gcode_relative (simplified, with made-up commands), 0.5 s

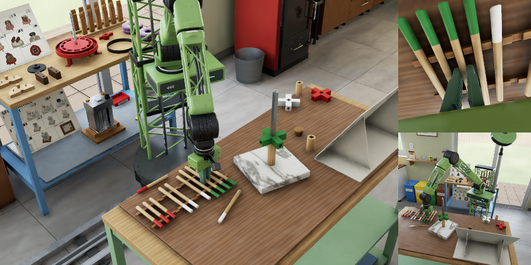R 887 -207 835, 0 0 -100, 34 -94 0, 11. Base. Camera 2073 -717 1972, -75 31 -58, 41 91 -4

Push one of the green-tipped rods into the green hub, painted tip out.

G91 G1 X23.4 Y14.1 Z31.1 A0.0 B0.0 C-1.5 S0.2
